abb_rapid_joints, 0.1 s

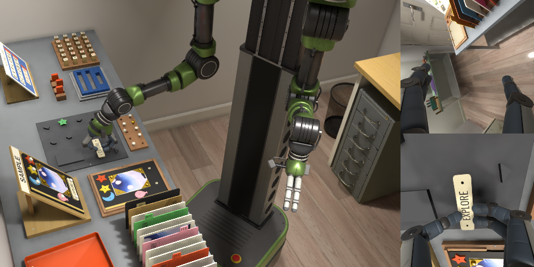R joints 22 -10 96 -8 -42 -169, 440 -379 10, 5 -3 -100, -87 49 -6, 15, tips 0 -17 129, 12 16 130, -12 16 130. L joints 26 -18 138 0 -110 -1, 404 374 240, 69 32 -65, -59 -28 -76, 126, tips 0 75 145, 12 -74 147, -12 -74 147. Torso joints 740. Base. Camera 1414 688 1434, -62 -40 -68, -60 80 8
T_ROB_R: MoveAbsJ [22.1,-10.3,95.6,-8.0,-42.1,-168.5], vmax, fine, tool0;
T_ROB_R: g_MoveTo 15.5;
T_ROB_R: Set_thumb [0.0,-16.8,129.0];
T_ROB_R: Set_index [11.5,15.8,130.0];
T_ROB_R: Set_middle [-11.5,15.8,130.0];
T_ROB_L: MoveAbsJ [25.7,-18.4,138.0,0.3,-110.2,-0.7], vmax, fine, tool0;
T_ROB_L: g_MoveTo 126.1;
T_ROB_L: Set_thumb [0.0,75.2,145.4];
T_ROB_L: Set_index [11.5,-74.1,146.5];
T_ROB_L: Set_middle [-11.5,-74.1,146.5];
Set_torso [740.4];
Set_base [0.0,0.0,0.0];

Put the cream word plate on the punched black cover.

T_ROB_R: MoveAbsJ [22.1,-10.4,96.6,-7.8,-43.0,-168.8], vmax, fine, tool0;
T_ROB_R: g_MoveTo 0.6;
T_ROB_R: Set_thumb [0.0,-14.3,127.9];
T_ROB_R: Set_index [11.5,13.6,129.9];
T_ROB_R: Set_middle [-11.5,13.6,129.9];
Set_base [0.0,0.1,0.0];
